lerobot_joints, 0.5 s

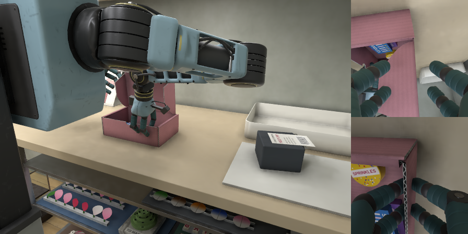R joints 76 42 -96 128 -120 74 88, 372 -62 904, 20 17 -97, -98 -1 -20, 0, tips 19 -5 130, 19 8 130, -19 7 130, -19 -6 131. L joints 92 61 -102 92 -43 57 6, 512 167 1014, 5 -75 -66, 99 -6 14, 46, tips 19 31 131, 19 -31 131, -19 -32 131, -19 31 131. Torso joints 726. Base. Camera -280 -494 1223, 85 40 -33, 43 -90 1
{"right_j1.pos": 75.5, "right_j2.pos": 42.4, "right_j3.pos": -96.0, "right_j4.pos": 128.2, "right_j5.pos": -119.7, "right_j6.pos": 74.2, "right_j7.pos": 88.0, "right_grip.pos": 0, "right_thumb_x.pos": 18.9, "right_thumb_y.pos": -4.6, "right_thumb_z.pos": 129.6, "right_index_x.pos": 18.6, "right_index_y.pos": 8.2, "right_index_z.pos": 129.9, "right_middle_x.pos": -18.6, "right_middle_y.pos": 6.7, "right_middle_z.pos": 130.0, "right_ring_x.pos": -18.6, "right_ring_y.pos": -5.5, "right_ring_z.pos": 130.7, "left_j1.pos": 92.2, "left_j2.pos": 61.0, "left_j3.pos": -101.8, "left_j4.pos": 92.4, "left_j5.pos": -42.9, "left_j6.pos": 57.4, "left_j7.pos": 6.2, "left_grip.pos": 41, "left_thumb_x.pos": 18.5, "left_thumb_y.pos": 31.2, "left_thumb_z.pos": 130.8, "left_index_x.pos": 18.6, "left_index_y.pos": -30.7, "left_index_z.pos": 130.8, "left_middle_x.pos": -18.6, "left_middle_y.pos": -31.7, "left_middle_z.pos": 130.7, "left_ring_x.pos": -18.6, "left_ring_y.pos": 31.5, "left_ring_z.pos": 131.3, "t1.pos": 726.0, "forward.pos": 0.0, "left.pos": 0.0, "turn_left.pos": 0.0}

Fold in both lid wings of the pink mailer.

{"right_j1.pos": 75.6, "right_j2.pos": 42.4, "right_j3.pos": -96.0, "right_j4.pos": 128.4, "right_j5.pos": -119.9, "right_j6.pos": 74.2, "right_j7.pos": 88.1, "right_grip.pos": 0, "right_thumb_x.pos": 18.9, "right_thumb_y.pos": -0.7, "right_thumb_z.pos": 127.6, "right_index_x.pos": 18.6, "right_index_y.pos": -0.8, "right_index_z.pos": 125.9, "right_middle_x.pos": -18.6, "right_middle_y.pos": -3.3, "right_middle_z.pos": 126.0, "right_ring_x.pos": -18.6, "right_ring_y.pos": 7.5, "right_ring_z.pos": 124.7, "left_j1.pos": 92.5, "left_j2.pos": 61.3, "left_j3.pos": -102.3, "left_j4.pos": 93.5, "left_j5.pos": -43.9, "left_j6.pos": 57.3, "left_j7.pos": 7.5, "left_grip.pos": 64, "left_thumb_x.pos": 18.5, "left_thumb_y.pos": 48.2, "left_thumb_z.pos": 130.8, "left_index_x.pos": 18.6, "left_index_y.pos": -47.7, "left_index_z.pos": 130.8, "left_middle_x.pos": -18.6, "left_middle_y.pos": -47.7, "left_middle_z.pos": 130.7, "left_ring_x.pos": -18.6, "left_ring_y.pos": 48.5, "left_ring_z.pos": 130.3, "t1.pos": 726.1, "forward.pos": 0.0, "left.pos": -0.1, "turn_left.pos": 0.0}
